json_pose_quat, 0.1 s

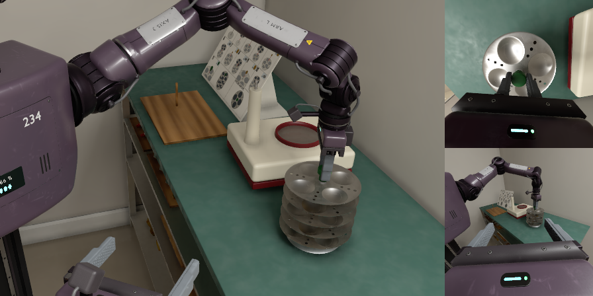R 472 -49 368, -26 96 -9, 96 27 2, 110. L 470 536 195, 0 0 -100, -52 85 0, 30. Base. Camera 814 -402 837, -47 71 -52, 82 58 4
{"right": {"position": [0.472, -0.049, 0.368], "rotation": [0.531, -0.441, -0.592, -0.416], "gripper": 0.110}, "left": {"position": [0.470, 0.536, 0.195], "rotation": [0.002, 0.272, -0.962, 0.001], "gripper": 0.030}, "base": [0.000, 0.000, 0.000]}

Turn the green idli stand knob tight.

{"right": {"rotation": [0.532, -0.440, -0.592, -0.417]}, "left": {"position": [0.471, 0.536, 0.194], "rotation": [-0.002, 0.255, -0.967, 0.002], "gripper": 0.000}}
